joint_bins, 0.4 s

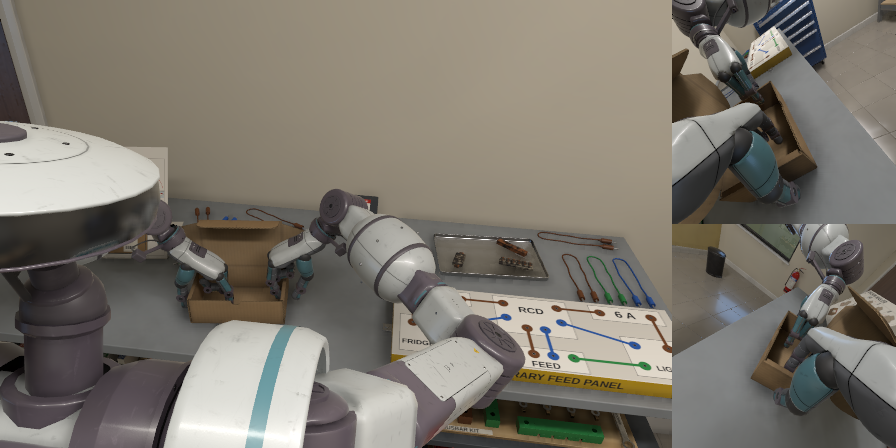R joints 80 33 -57 84 94 -77 -57, 737 -70 913, 0 4 -100, -11 99 4, 8, tips 23 41 152, 24 81 155, 9 57 78. L joints 91 46 -80 95 96 -58 -41, 704 122 884, 0 5 -100, -15 99 5, 51, tips 21 -11 153, 21 -110 155, 9 -54 93. Torso joints 482. Base. Camera -223 -279 1711, 85 9 -53, 12 -99 3

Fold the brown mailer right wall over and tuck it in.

130 133 137 131 140 127 148 75 127 115 128 124 147 128 128 127 136 128 128 128 128 128 128 128 75 128 128 128 129 131 128 128 128 128 128 128 128 128
